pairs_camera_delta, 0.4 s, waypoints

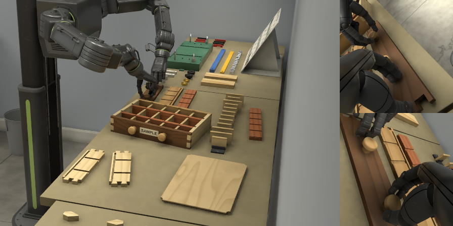R -96 -75 2000, -4 93 37, 90 -13 41, 24, tips 11 21 105, 21 56 105, 5 58 105, -9 36 47, -18 35 42. L -61 -128 2159, -2 90 43, 23 -41 88, 40, tips 13 -13 105, 20 -65 106, 5 -66 106, -8 -34 55, -18 -32 50. Base. Camera 720, 4 -93 -38

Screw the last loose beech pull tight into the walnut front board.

R: position x=+0 y=-11 z=-4 grip=+12 thumb thumb_x=+1 thumb_y=-7 thumb_z=-1 index index_x=-1 index_y=+7 index_z=+0 middle middle_x=+0 middle_y=+5 middle_z=+0 ring ring_x=+1 ring_y=-3 ring_z=+4 little little_x=+0 little_y=-1 little_z=+5 | L: position x=+0 y=+1 z=+0 rotation rx=+0.2 ry=+0.0 rz=+0.0 grip=-1 thumb thumb_x=+0 thumb_y=+0 thumb_z=+0 index index_x=+0 index_y=+0 index_z=+0 middle middle_x=+0 middle_y=+1 middle_z=+0 ring ring_x=+0 ring_y=+0 ring_z=+0 little little_x=+0 little_y=+0 little_z=+0 | base forward=+0 left=+0 turn_left=+0.0
